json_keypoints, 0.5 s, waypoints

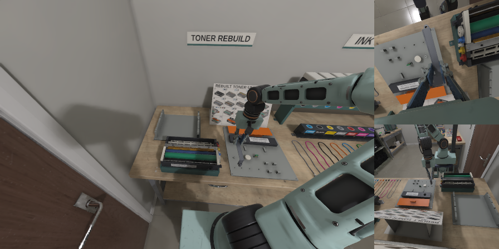R 428 -96 1033, 0 -1 -100, 0 100 -1, 19. Base. Camera 1 142 1560, 71 6 -70, 8 -100 0
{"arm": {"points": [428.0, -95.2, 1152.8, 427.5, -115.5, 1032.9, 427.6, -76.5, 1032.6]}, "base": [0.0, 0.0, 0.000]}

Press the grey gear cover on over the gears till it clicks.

{"arm": {"points": [430.5, -8.5, 1167.5, 430.0, -18.5, 1047.5, 430.0, 1.5, 1047.5]}, "base": [-0.1, 0.0, 0.000]}
